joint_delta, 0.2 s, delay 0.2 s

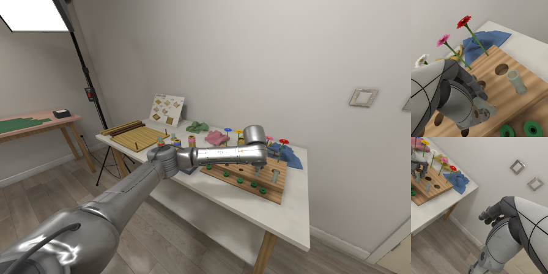R joints 13 106 31 111 -76 91 -148, 413 -382 371, 0 0 -100, 100 0 0, 104, tips 9 -10 133, 25 112 135, 7 113 135, -11 113 131. L joints 73 30 -62 95 46 -79 62, 724 -21 89, 0 0 -100, -97 26 0, 14, tips 16 -33 134, 25 -63 135, 7 -64 135, -11 -46 60. Torso joints 614. Base. Head 21 27. Camera 141 30 523, 83 32 -45, 36 -93 0

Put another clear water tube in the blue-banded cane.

R501503500497503500499500 L553524525509558463497486t500487496i499506498m500506498r500501500 T498 B500500500
